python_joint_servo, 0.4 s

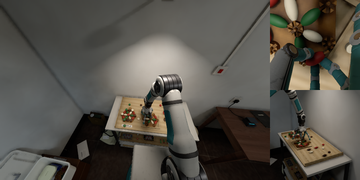R joints -15 49 107 1 24 -46, 535 128 65, 0 1 -100, 51 86 0, 18, tips 0 -16 145, 100 -32 140, 11 14 145, -10 14 145, -89 -29 145. Torso joints 785. Base. Camera 24 196 953, 70 7 -71, 10 -99 0
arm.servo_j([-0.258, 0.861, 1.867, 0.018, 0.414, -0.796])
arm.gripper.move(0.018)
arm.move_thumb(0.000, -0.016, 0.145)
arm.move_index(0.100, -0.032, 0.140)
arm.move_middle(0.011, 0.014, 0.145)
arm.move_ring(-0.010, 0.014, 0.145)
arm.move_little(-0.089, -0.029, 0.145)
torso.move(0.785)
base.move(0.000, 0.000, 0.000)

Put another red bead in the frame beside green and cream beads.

arm.servo_j([-0.258, 0.915, 1.838, 0.019, 0.390, -0.796])
arm.gripper.move(0.003)
arm.move_thumb(0.000, -0.009, 0.141)
arm.move_middle(0.008, 0.008, 0.143)
arm.move_ring(-0.008, 0.007, 0.142)
